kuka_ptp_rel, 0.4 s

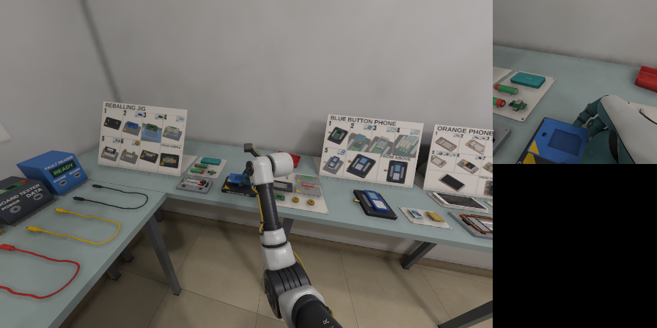R joints 52 3 96 10 -89 43, 684 -205 49, 27 50 -82, 88 -47 1, 35, tips 15 13 124, 15 80 125, 6 45 63, -10 42 56, -22 42 51. Torso joints 202. Base. Camera 171 -32 461, 80 -29 -53, -31 -95 5

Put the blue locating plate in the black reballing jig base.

PTP_REL {A1 -0.07, A2 0.29, A3 -0.69, A4 0.76, A5 0.94, A6 0.41}
GRIP(19.0)
